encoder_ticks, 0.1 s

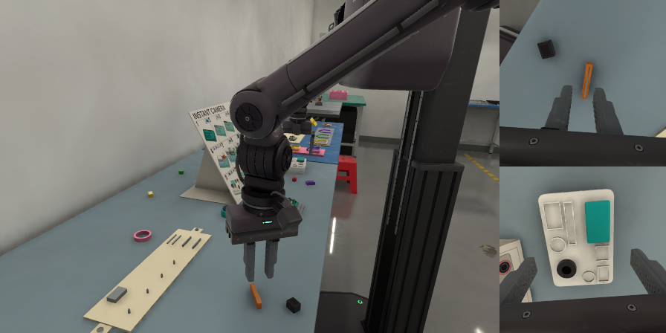R joints 75 102 -123 130 -49 -26 29, 200 -365 76, 0 0 -100, -98 20 0, 108. L joints 75 79 -113 108 -55 -14 45, 340 382 57, 0 0 -100, 95 33 0, 24. Torso joints 779. Base. Camera 350 836 391, 2 -95 -31, -100 -3 3
2904,3207,652,3531,1491,1755,2379,108,2906,2944,764,3278,1426,1893,2555,24,779,0,0,2048

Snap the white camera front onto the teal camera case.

2902,3200,649,3524,1498,1756,2380,108,2906,2944,764,3277,1425,1893,2556,24,779,0,0,2048
